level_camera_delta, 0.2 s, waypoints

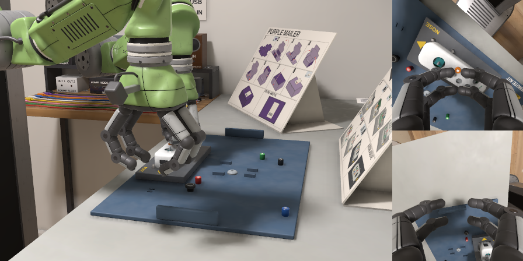R -61 221 633, 1 100 0, -90 1 44, 38, tips 19 -28 131, 18 25 130, -18 25 131, -18 -26 131. L -37 274 955, 0 100 0, -33 0 94, 9, tips 19 12 131, 18 -13 132, -18 -8 130, -18 8 130. Base. Camera 331, 0 25 97, 100 1 0

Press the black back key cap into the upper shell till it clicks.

R500500500500500500491t500504500i500494500m500495500r500505500 L505491500500500500506t500503500i500497499m500492500r500507500 B500500500
